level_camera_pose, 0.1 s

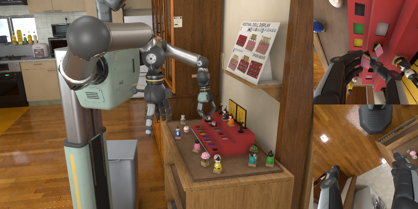R -15 358 902, 0 100 0, 36 0 93, 126, tips 0 -75 145, 23 74 147, 0 74 147, -23 74 147. L 279 571 1539, 9 98 -15, 98 -7 18, 18, tips 0 18 145, 23 -15 147, 0 -18 147, -23 -13 145. Base. Camera 727, -1 30 95, 100 4 0
R496589475500600500536500593126t500500500i500500500m500500500r500500500 L570643635509598485598493518018t500500500i500500500m500500500r500500500 B500500500

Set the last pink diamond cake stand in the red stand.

L576641625509598482599490494003t500492497i500504499m500507498
